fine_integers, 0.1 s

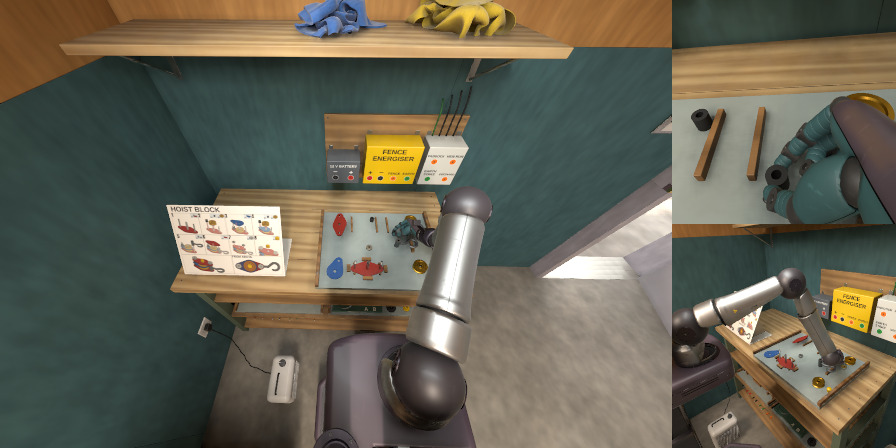R 653 -101 36, 17 65 -74, 97 -25 0, 5, tips 15 32 124, 15 61 125, 6 44 73, -10 40 65, -21 39 59. Base. Camera 20 155 863, 63 2 -78, 3 -100 0
65300,-10111,3604,-20358,-15840,-7855,532,1492,3191,12423,1544,6073,12549,631,4373,7300,-974,4017,6474,-2118,3945,5865,0,0,0

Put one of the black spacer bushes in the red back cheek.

65249,-10036,4324,-20357,-15841,-7857,19,1671,4913,11891,1803,4479,11954,631,4373,7002,-974,4016,6175,-2072,3940,5574,0,11,1
